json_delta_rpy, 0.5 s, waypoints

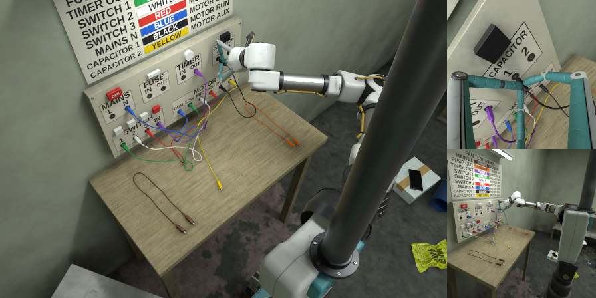R 733 -367 241, 78 -13 -62, -63 -18 -76, 6, tips 0 -4 164, 11 4 168, -11 4 168. Base. Camera -17 295 1036, 44 -41 -80, -66 -75 1

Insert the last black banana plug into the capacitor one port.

{"arm": {"position": {"x": 3.9, "y": 0.7, "z": 6.2}, "rotation": {"roll": -0.6, "pitch": -15.5, "yaw": 3.5}, "grip": 0.00, "thumb": {"thumb_x": 0.0, "thumb_y": 1.3, "thumb_z": 0.2}, "index": {"index_x": -12.9, "index_y": -3.2, "index_z": -8.0}, "middle": {"middle_x": 12.9, "middle_y": -4.2, "middle_z": -7.9}}}
